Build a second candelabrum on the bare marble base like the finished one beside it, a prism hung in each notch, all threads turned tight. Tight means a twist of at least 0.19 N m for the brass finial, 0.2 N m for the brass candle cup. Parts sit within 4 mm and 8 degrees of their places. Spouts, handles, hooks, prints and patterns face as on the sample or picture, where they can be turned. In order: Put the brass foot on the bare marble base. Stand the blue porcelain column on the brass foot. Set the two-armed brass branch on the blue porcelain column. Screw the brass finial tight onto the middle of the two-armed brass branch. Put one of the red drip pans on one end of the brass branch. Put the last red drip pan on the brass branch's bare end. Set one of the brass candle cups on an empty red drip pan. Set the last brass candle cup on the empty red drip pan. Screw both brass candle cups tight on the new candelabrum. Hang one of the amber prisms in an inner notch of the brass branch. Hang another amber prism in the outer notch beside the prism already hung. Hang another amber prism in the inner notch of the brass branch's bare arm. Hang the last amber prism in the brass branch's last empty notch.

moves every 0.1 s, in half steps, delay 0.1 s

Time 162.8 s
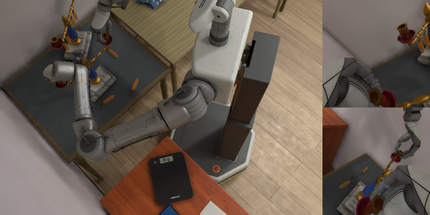C568 R408853486501600501431501427023t516533634i524572636m506571635r489565631e489776559 L358853429500600499579500439022t516467634i525429635m505428635r489435632e417805333

R505498496500584500500t502529489i499480494m500490497 L501496498501574498500t502472489i497517494m501512496
R502498497499596502500t502526490i499481494m500490497 L501498498500586497500t502475491i498517495
R502498497500606503500t501523492i498483495m500491497 L500498497500594500500t501476491i498516495m500511496
R502498497500610503500t501522493m500492497 L500498497500596500500t501476491i498515495
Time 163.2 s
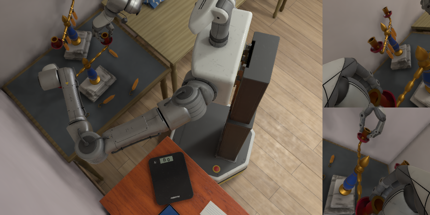C568 R408853485501600500403501478023t516533634i526572636m506572635r489565631e489784560 L358853429500600499538499408023t516467634i525429635m506428636r489435632e416800332

R500498497500612500500t501520493i497484495e431530445 L501498498501598498500t501477492
R500498497500610500500t501519494i498485495m500493497 L501496498501600498500t501478493i498514496
R501498498502584501500t500510497i499493498m500497499e436514441 L502496501500578500500t500489497i499507498m500505498
R504496498503544500500t500501500i500501501m500501501 L504496501500540500500t500499500i501500500m501500500
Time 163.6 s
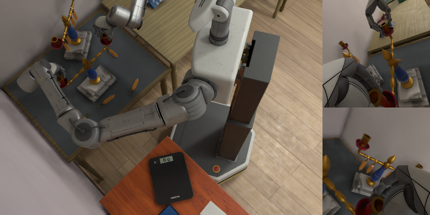C568 R408853485500600499416501554024t515531634i525571636m507571635r489565631e477792550 L357852429500600501469500405023t516468634i525429635m506428636r489435632e412799345

R504496498503514500500t500501500r500501500 L504496501t500500499i500499500m500499500r500499500
R503496500503498500500t500501500i500501500m500501500 L504496501498498499500m500499500
R503498500500466500500t500500499i500501499m500501499r500502500 L504498501498470499500t500500499i499499500m500499500r500498500
R504498501500424500500i500502499m500502499r500502500 L503498500499432502500t500501500i500498500m500498500r500498500
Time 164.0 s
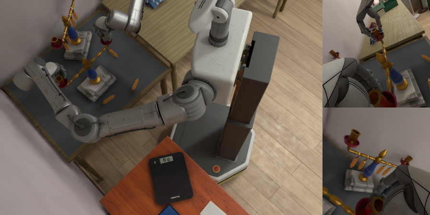C568 R408853485500600500417500555028t515530634i525573636m507573636r489566631e474792548 L357853429500600500468500405027t515470633i525427635m506426636r489434632e411800348

R506498502500398500500t499495500i500505500m500505500r500506500e568482559 L506496499499408502500t499505500i500495500m500495500r500494500
R506498502499390502500t499493500i500505500m500506500r500510500 L506496499500402500500t499506501i500494500r500491500
R505498504497390500500t499495500i500503500m500504500r500509500 L506498502502402501500m500499500r500490500
R504500505497392500500i499500500m499500500e538450523 L505502504503404502500i500499500
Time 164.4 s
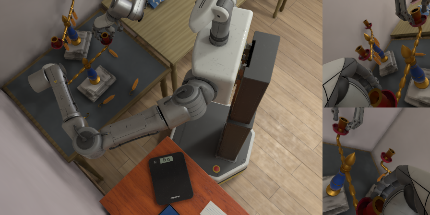C568 R409853485501600501400501491038t514524634i525578636m507579635r489574631e485789557 L358852428501600498528498404037t514475634i525421636m506421636r489426632e415797336

R499498504497402500500m500498500r500502500e512424504 L505500504503414502500i500502500m500501499
R498496503497416500500 L503500500502426501500
R498492503499428502500 L502494501502434501500
R500498503499432502500t500502501i500496500m500497500r500497500e475482480 L504502501502436501500t501496500i500503500m500503500r500504500
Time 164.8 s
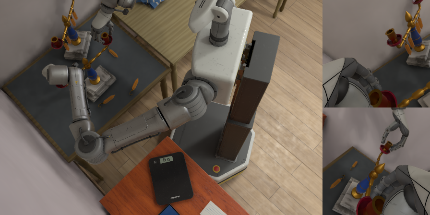C568 R408853486500600501434501425038t514523634i525578636m507578635r489578631e488772558 L358852429501600500581500441037t514476634i525422636m506423635r489422632e416801332

R500494500499428502500t501505501i500493500m500494500r500495500e474546488 L503498502499434502500t501494500i500506500m500507500r500506500
R502496497498422499500t501509500i500493499r500495500e471582489 L503498502499430502500r500506500
R504498501498436499500t501505500i500494500m500495500r500495500 L502498504499442502500t501495500i500506500m500505500r500506500
R506498499498462499500t501505500i500498500m500499500r500495500 L502498501499466502500t501496500i499500500m500499500r500505500
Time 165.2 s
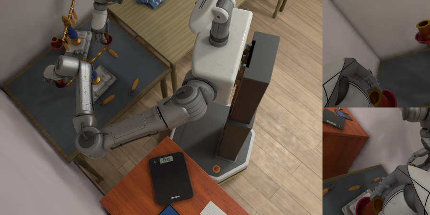C568 R408853485499600500475500403027t515530634i525572636m507572635r489573631e484780556 L358852429500600501598500480027t515471634i525427636m507427636r489428632e415805338

Rt500508498i499493498m500497499r500494500 Lt500493498i499504499m500502499r500505500
R504498498501502498500t502524491i498484494m500493497 L504498498498502499500t502476492i498513496m500507497
R503498500501524498500t504537483i498476491m500488495 L504498498498522499500t504463484i498522492m500513495
R504498501501554498500t504535485i498478492m500489496 L503496500500548500500t503470488i498519493m500511496
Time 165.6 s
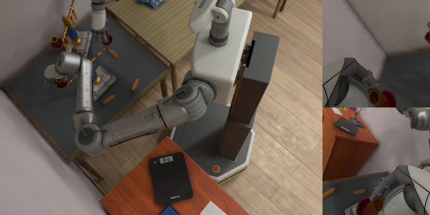C568 R408853485500600500482500402023t515531634i525571635m506571635r489566631e482783555 L358853429500600500599500487023t516468634i525429635m507427635r489433632e414806341

R504496501502576501500t504536485i497477492m500488496r500499500 L504496498500566500500t503470487e509482464
R503496500502580501500t504534486i496478492 L502496497502570501500t502472489i498517494
R504498498499574502500t503531487i496479493m499488496e517484510 L501496498502566501500t503471488i497519494m499512496
R505498496499572502500t503528489i496481493m499489496 L501496498500564500500t503467486i497521493m499513496
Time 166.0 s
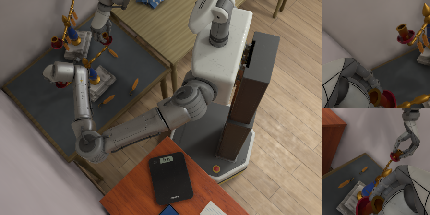C568 R408853486501600501435501424022t516533634i527570636m507571635r489565631e488776558 L358853429500600500582500443022t516467633i526429635m507427635r489434632e416803334

R505498496499582502500t502524492i497484495m500491497 L501496498500572500500t503469487i497520493
R504498498499596502500t502521493i497485495m500492497 L501498498500584500500t503470488i498519493m500512496
R502498497499604502500t501520493e469552482 L501498498500592500500t502471489i497518494m500511496
R502498497499608502500t501519493 L501498498498594499500t502472489
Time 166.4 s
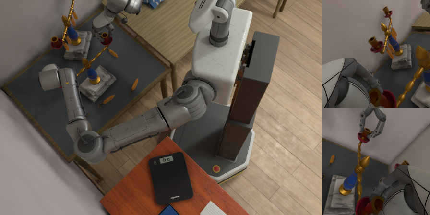C568 R408853485501600500403501477023t516533634i525571636m506572635r489565631e489784560 L358853429499600499539500408022t516467634i526429635m506428635r489434632e416797331

R501498498502608501500t501521493 L501496498500596497500t502474490i497517494m500510496
R501498498502610501500t502524492i498482495m500491497e421524432 L500496500500598497500t501475490
R501496498502588501500t501512497i499491498m500495499 L502496501501580498500t501487496i499509497m500505498
R503496500502548501500t500501500i500501500m500501500 L504496501500544500500t500500501i500501500m500501500
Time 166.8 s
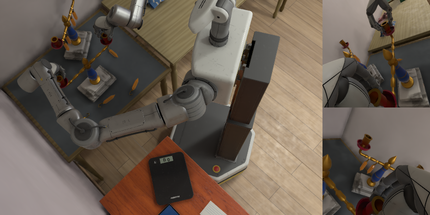C568 R408853485500600499418500558023t515531634i525570636m506571635r489565631e474792548 L357853429500600501465501406023t516467634i525429635m506428635r489434632e411798348

R504496501503518500500t500501500r500501500 L504496501498516499500t500501500i500499500m500499500r500499500
Rt500500499i500502500m500501500
R503498500500502500500m500501500r500502500 Lt500500499i500499500m500499500r500498500
Rt500500499i499501500m500502500r500502500 Li500499500m500499500r500498500
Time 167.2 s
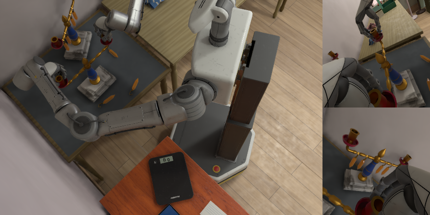C568 R408853485500600500423500564027t515530634i526574636m506573635r489566631e472792546 L357852429500600500458500409027t515470634i525427635m506426635r489433632e411798351

Rt499496500i499504500m500505500r500505500 Lt499504500i500495500m500495500r500495500
Rt499493500i499505499m500505500r500509500 Lt499507500m500494500r500491500
Ri500503500m500502500r500509500 Lm500497500r500491500
R503498500500492500500t500497501i500501500r500506500 L506498499499496502500t500503500r500495500
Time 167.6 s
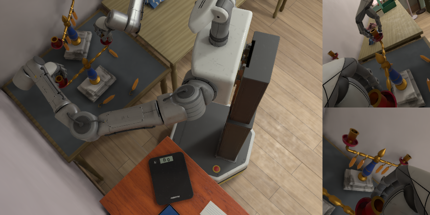C568 R408853485500600500423500564037t514525634i525578635m506578635r489574631e472792546 L357852429500600500458500409037t514475634i525423635m506421636r489425632e411798351

R503498500500454500500e529490528 L506498499499468502500i499500500m500502500
R504498501500412500500i500499500r500501500 L503498500500436500500
R506498502499392502500t500501500 L506496499502422501500
R506498505497386500500 L507498500502418501500
